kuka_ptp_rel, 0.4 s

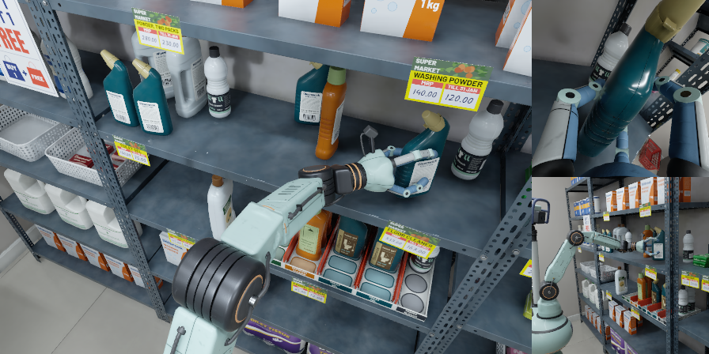R joints 6 23 85 68 -46 30, 695 -246 501, 67 -75 0, -75 -67 2, 64, tips 0 -32 151, 38 24 146, -36 26 146. Torso joints 313. Base. Camera -38 -195 1071, 66 30 -69, 41 -91 0

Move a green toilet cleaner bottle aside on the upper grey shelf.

PTP_REL {A1 0.08, A2 -7.65, A3 11.43, A4 -20.85, A5 11.02, A6 18.07}
GRIP(49.6)
